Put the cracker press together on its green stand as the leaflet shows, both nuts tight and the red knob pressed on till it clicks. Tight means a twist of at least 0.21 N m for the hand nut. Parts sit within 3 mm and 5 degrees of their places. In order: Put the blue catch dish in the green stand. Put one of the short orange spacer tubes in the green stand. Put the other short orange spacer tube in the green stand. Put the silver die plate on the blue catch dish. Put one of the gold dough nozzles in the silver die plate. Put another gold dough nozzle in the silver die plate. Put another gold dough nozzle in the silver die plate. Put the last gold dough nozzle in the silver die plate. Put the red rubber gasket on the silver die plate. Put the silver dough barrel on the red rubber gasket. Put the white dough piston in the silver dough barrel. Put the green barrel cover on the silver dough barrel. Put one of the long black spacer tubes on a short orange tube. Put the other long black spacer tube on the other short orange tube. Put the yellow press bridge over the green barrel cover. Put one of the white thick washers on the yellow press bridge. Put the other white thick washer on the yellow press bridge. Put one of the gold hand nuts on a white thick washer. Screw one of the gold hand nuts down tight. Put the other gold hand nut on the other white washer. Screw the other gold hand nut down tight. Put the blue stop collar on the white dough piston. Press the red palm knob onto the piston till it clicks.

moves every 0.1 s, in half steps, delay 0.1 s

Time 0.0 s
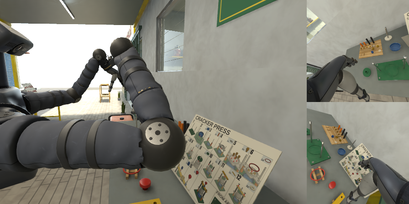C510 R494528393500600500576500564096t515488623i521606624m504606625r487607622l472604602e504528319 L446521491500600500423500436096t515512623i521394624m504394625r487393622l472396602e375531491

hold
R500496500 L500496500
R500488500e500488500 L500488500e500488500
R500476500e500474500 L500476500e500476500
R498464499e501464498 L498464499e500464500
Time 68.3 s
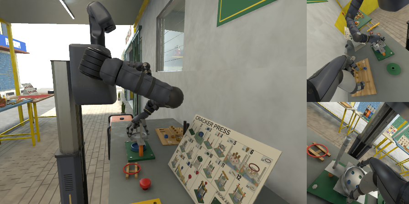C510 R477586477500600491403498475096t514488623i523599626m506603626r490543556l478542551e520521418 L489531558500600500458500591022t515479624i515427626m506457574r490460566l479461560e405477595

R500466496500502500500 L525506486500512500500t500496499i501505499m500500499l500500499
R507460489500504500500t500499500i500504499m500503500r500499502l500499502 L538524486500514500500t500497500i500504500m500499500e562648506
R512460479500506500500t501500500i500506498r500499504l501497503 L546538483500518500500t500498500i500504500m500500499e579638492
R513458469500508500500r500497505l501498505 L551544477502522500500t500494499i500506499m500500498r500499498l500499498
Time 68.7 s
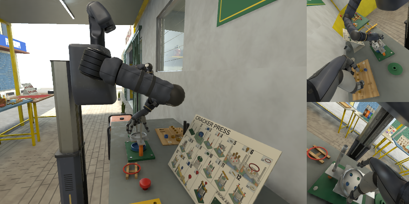C510 R477580476501600491403498476096t514488623i523599627m506604626r490543556l478541551e522518416 L493533556500600499464501593017t515476624i515431625m506456574r490460566l479461559e412497596

R519448454502512502500i500504498m500501499r500499506l500499503 L559556470502524500500t500499500i500502500m500500501r500499500l501500500
R527438436502518500500l500500502 L566570464502528500500t500501500i500498500m500500501
R534434425502522500500i501505498r500500504l500500502 L570576465502530498500t500503501r500500501l500500501
R536434423502522500500 L570578467500528498500l500500501
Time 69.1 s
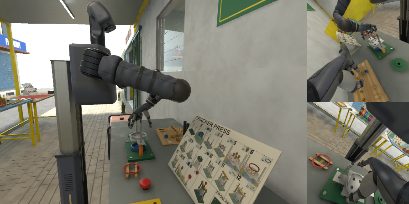C510 R481570468499600492401498483096t515488623i523601626m506606625r490540562l478539556e525511402 L504544551499600499479500598013t515473624i515434625m506457573r490460565l479461559e433519591

R534434423502522500500r500500502 L567580469500528500500
R532436421502522500500l500500502 L565582470500528500500
R534438419502522500500r500500501 L563582470500526498500
R536440419502522500500 L563582470502526498500
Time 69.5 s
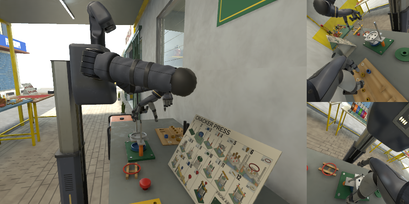C510 R490554449499600495400499503096t515488623i524601626m506606625r490540565l478539558e522502377 L522564544499600499504501600017t515476624i515431625m506456574r490460566l479461560e452529580

R536442417502524500500l501500501 L561582472502526498500
R536442417502524498500 L559582472500526498500
R536444417502524498500 L555580475500522498500
R536448417502524498500 L546572481500518498500
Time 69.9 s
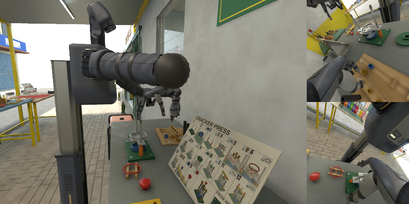C510 R498541431499600498402499521096t515488623i524602626m506606625r490540566l479539559e510494354 L536582537499600500524501597017t515476624i515431625m506456574r490460566l479461560e469533566

R536454417500524498500 L529556489500512498500
R532464423500522500500 L517540494502506496500
R524482442500516500500 L506522499502502498500
R516500465500510498500
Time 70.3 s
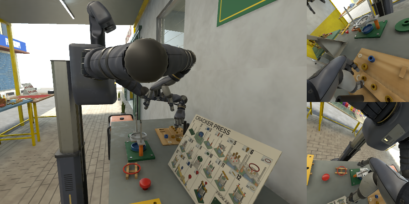C510 R506531413500600500408499538096t515488623i524602626m506606625r490540566l479539559e495490338 L543595534499600500534500594017t515476624i515431625m506456574r490460566l479461560e479532554

R508504485
hold
hold
hold
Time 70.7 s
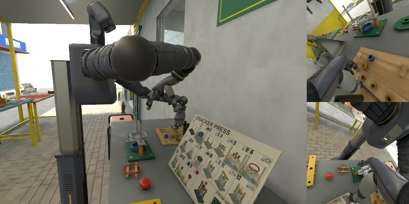C510 R508531408500600501409500542096t515488623i524602626m506606625r490540566l479539559e491490335 L543596534499600500534500594017t515476624i515431625m506456574r490460566l479461560e480532553

hold
hold
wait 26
L502510500
L504522500
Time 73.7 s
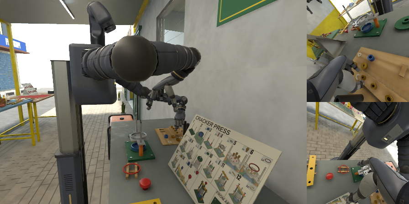C510 R508531408500600500409500542096t515488623i524602625m506606625r490540566l479539559e491490336 L543596534499600500534500594017t515476624i515431625m506456574r490460566l479461560e480532554

L502526500
L500526500t500495500i500504500
L500518500t500494500
Li500505500
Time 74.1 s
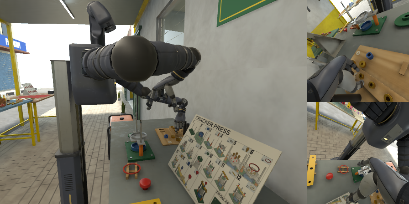C510 R508531408500600500409500542096t515488623i524602625m506606625r490540566l479539559e491490336 L544601534499600500534500594016t515475624i515431625m506456574r490460566l479461560e482532550

L500500500t500495500i500505500
Lt500496500i500505500
Lt500496500i500505500
Lt500499500i500501500
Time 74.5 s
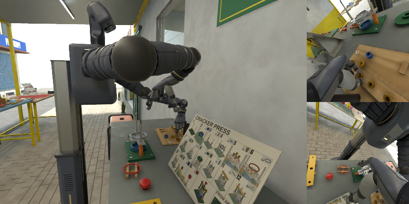C510 R508531408500600500409500542096t515488623i524602625m506606625r490540566l479539559e491490336 L544602534499600500534500594007t515468625i515437626m506456574r490460566l479461560e482532550

Lt500495498i501505498m500500499r500500499l500500499
Lt500491497i501509497m500500497r500500497l500500497
Lt501490497i502510497l501500497
L500498500t501490497m500500497r500500497
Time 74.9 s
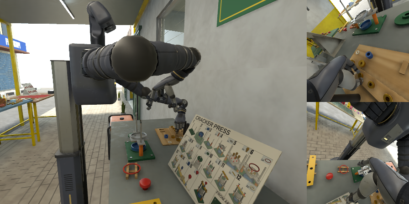C510 R508531408500600500409500542096t515488623i524602625m506606625r490540566l479539559e491490336 L544602534499600500534500594005t515467624i515439625m506456572r490460564l479461558e482532550

L500488500i501510497m500500497r500500497l501499497
L500476500m500500497
L500470500i501510497m500500497r500500497
L500472500m500500497r500500497l500500498
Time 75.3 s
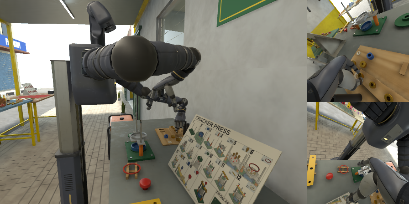C510 R508531408500600500409500542096t515488623i524602625m506606625r490540566l479539559e491490336 L544599534500600500534500594004t515467624i515439625m507456569r490460561l479460555e481532551

L498482500
Lm500500497r500499497l500500498
L500500500
Lm500500497l500499499
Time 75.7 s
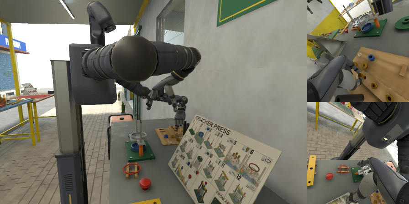C510 R508531408500600500409500542096t515488623i524602625m506606625r490540566l479539559e491490336 L543596534499600500534500594004t515467624i515439625m507456566r490459558l479460553e480532553

hold
Lm500499498r499499499l500499499
hold
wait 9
L494486495
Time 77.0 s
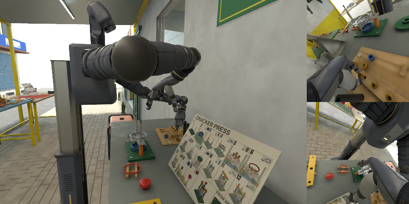C510 R508531408500600500409500542096t515488623i524603625m506606625r490540566l479539559e491490336 L544596534499600500534500594005t515467624i515439625m507455563r490458556l478459551e480532553

L487474489500502500500
L471468473e469512533
L454466457498504500500e456518538
L439466446498506500500r500499499l500499500
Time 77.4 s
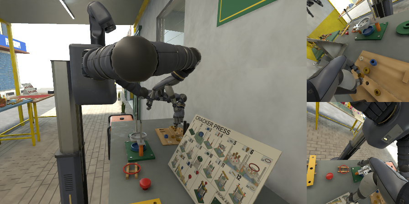C510 R508531408500600500409500542096t515488623i524603625m506606625r490540566l479539559e491490336 L539590530500600501536500593005t515467624i515439625m507455563r490458556l478459551e476534557

L430466435498504500500t502490497i502511497
L427470430498504500500
L429472431498506502500
L429476431498506502500
